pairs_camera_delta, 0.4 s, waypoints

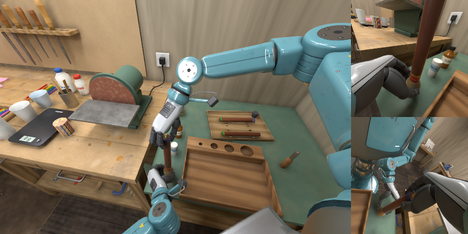R -28 78 449, -1 72 69, -73 47 -50, 21, tips 15 28 124, 21 64 125, 4 63 125. L -36 224 589, 39 4 92, 85 36 -38, 33, tips 15 -20 124, 20 -67 125, 4 -68 125. Base. Head -22 44. Camera 600, 0 -72 -69

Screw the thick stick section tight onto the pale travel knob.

R: position x=+0 y=+0 z=+1 grip=-17 thumb thumb_x=+1 thumb_y=+15 thumb_z=-3 index index_x=-1 index_y=-7 index_z=-2 middle middle_x=+1 middle_y=-5 middle_z=-2 | L: position x=+0 y=+0 z=+1 rotation rx=-0.1 ry=-0.4 rz=+0.0 grip=-11 thumb thumb_x=+0 thumb_y=-4 thumb_z=-1 index index_x=+0 index_y=+2 index_z=-1 middle middle_x=+0 middle_y=+1 middle_z=+0 | base forward=+0 left=+1 turn_left=+0.0 | head pan=-0.3 tilt=+0.4
